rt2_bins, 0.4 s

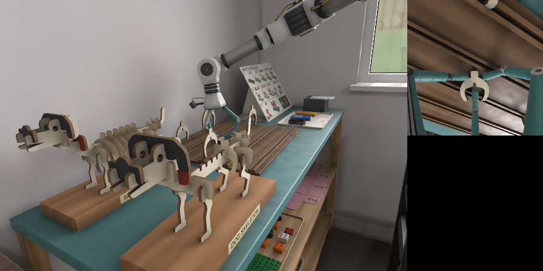R 465 -550 -4, -12 6 -99, -51 -86 1, 35, tips 0 -23 167, 21 12 166, -21 12 167. Base. Camera 471 460 342, 6 -95 -29, -100 -4 -5

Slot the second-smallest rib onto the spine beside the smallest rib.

0 128 128 128 128 128 128 223 128 134 128 125 126 128 132 125 128 128 128 128
